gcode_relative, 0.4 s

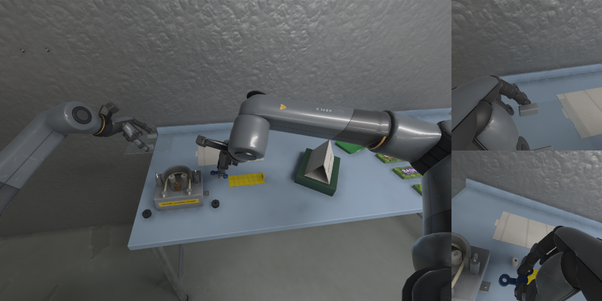R 521 -107 1013, 7 27 -96, 93 -37 -4, 2, tips 16 33 123, 25 59 125, 6 44 65, -13 42 58. L 705 119 1029, -7 -57 -82, -100 3 6, 51, tips 16 -1 124, 28 -93 126, 6 -45 64, -14 -43 56. Base. Head -14 39. Camera 133 -21 1406, 75 -19 -63, -25 -97 0

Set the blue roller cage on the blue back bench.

T1 G91 G1 X-15.5 Y-36.7 Z-69.4 A-0.1 B-0.1 C7.8 S0.2
T1 M100 (middle) 0.0 1.2 -1.3
T1 M100 (ring) -0.1 0.7 -1.2
T2 G91 G1 X0.0 Y0.0 Z0.0 A0.0 B0.0 C0.0 S36.3
